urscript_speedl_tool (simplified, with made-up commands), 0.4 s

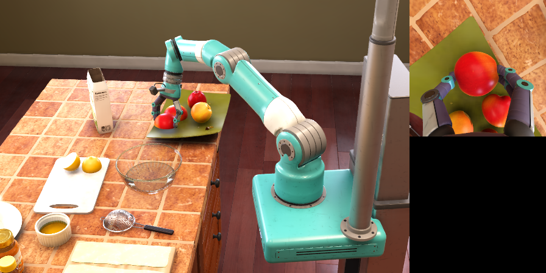R -160 988 1682, -21 94 -25, -77 0 64, 64, tips 0 -41 122, 10 36 123, -10 39 123. Camera 1036, -2 53 85, 100 4 0

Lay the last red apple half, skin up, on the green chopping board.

speedl(in_tool([-0.063, -0.008, 0.029, 0.04, 0.05, -0.17]), a=5)
rq_move(136)
set_thumb([0.000, 0.000, 0.000])
set_index([0.000, 0.000, 0.000])
set_middle([0.000, 0.000, 0.000])
